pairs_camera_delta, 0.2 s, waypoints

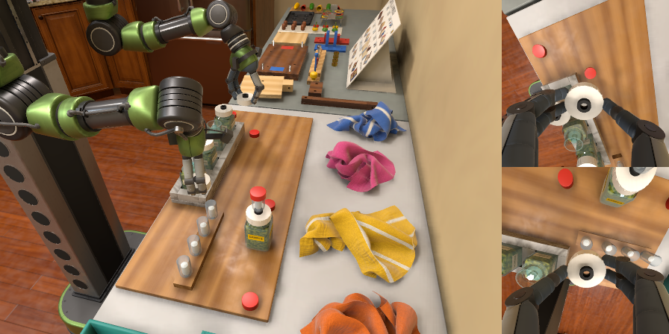R -117 27 773, 3 78 62, 9 62 -78, 46, tips 0 -32 145, 12 32 146, -12 32 146. L -15 -215 1053, 4 78 63, 77 38 -51, 46, tips 0 31 145, 12 -32 146, -12 -32 147. Base. Camera 650, -3 -78 -63

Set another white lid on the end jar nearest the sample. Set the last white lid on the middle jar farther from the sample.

R: position x=-30 y=-63 z=+72 rotation rx=+0.2 ry=-7.1 rz=-5.9 grip=-15 thumb thumb_x=+0 thumb_y=+14 thumb_z=-4 index index_x=+0 index_y=-13 index_z=-3 middle middle_x=+0 middle_y=-13 middle_z=-3 | L: position x=-80 y=+38 z=-59 rotation rx=-0.1 ry=+0.1 rz=+0.7 grip=-15 thumb thumb_x=+0 thumb_y=-15 thumb_z=-4 index index_x=+0 index_y=+13 index_z=-3 middle middle_x=+0 middle_y=+13 middle_z=-3 | base forward=+0 left=+0 turn_left=+0.0
